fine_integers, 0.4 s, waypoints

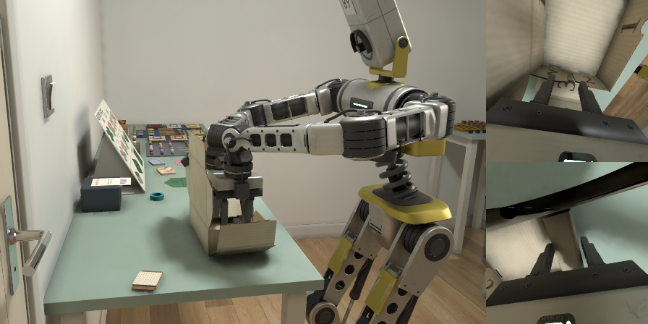R 506 -72 42, 7 -2 -100, -2 -100 1, 52. L 499 135 77, 1 0 -100, -100 -1 -1, 46. Base. Camera 799 1144 497, -29 -93 -25, -96 29 3
50573,-7231,4192,31250,-340,1085,5172,49936,13544,7691,-22366,22051,-107,4634,0,0,0

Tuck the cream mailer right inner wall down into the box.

51532,-7686,2910,28707,378,8599,3995,50052,13747,5914,-22443,22160,185,4843,0,-8,-4
